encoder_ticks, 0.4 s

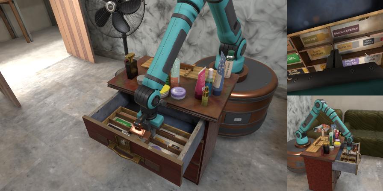R joints -6 37 100 -1 46 -10, 847 86 491, -6 -2 -100, -28 96 0, 3. Camera 1217 555 1152, -47 -65 -59, -77 63 -8
1976,2468,3184,2040,2576,1939,3

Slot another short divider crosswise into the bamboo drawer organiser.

1976,2470,3185,2040,2574,1940,14
